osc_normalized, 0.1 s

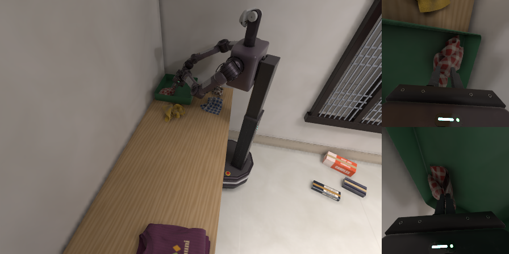R 687 -66 106, 36 54 -76, -78 -28 -56, 2. L 656 21 109, 54 15 -83, 78 28 56, 25. Base. Camera -284 1278 1145, 36 -61 -70, -85 -53 2

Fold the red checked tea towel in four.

[0.000, 0.000, 0.000, 0.000, 0.000, 0.000, 1.00, -0.001, 0.001, 0.002, 0.000, 0.000, 0.000, 0.55, 0.000, 0.000, 0.000]
